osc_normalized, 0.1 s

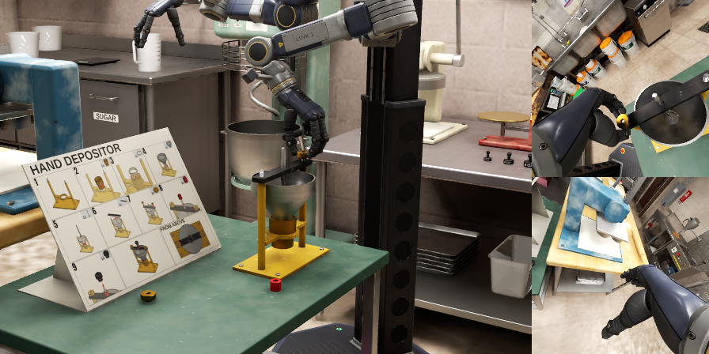R 483 -239 1197, 0 0 -100, 100 0 0, 96, tips 15 -12 123, 21 106 124, 4 106 125, -13 107 122, -28 104 102. L 376 361 1011, 0 0 -100, 54 -84 1, 26, tips 15 -27 125, 23 -68 125, 7 -67 125, -10 -40 66, -22 -39 59. Base. Camera 1233 1873 1419, -44 -86 -26, -89 45 0

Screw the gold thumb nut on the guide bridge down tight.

[0.000, 0.000, 0.000, 0.000, 0.000, 0.000, -1.00, 0.000, 0.000, 0.000, 0.000, 0.000, 0.000, 0.000, 0.000, 0.000, 0.000, 0.000, 0.000, 0.000, 0.000, 0.000, -0.002, -0.001, 0.005, -0.008, 0.006, -0.208, 0.51, 0.000, 0.000, 0.000, 0.000, 0.004, 0.006, 0.000, 0.000, 0.000, 0.000, 0.000, 0.000, 0.000, 0.000, 0.000, 0.000, 0.000, 0.000]
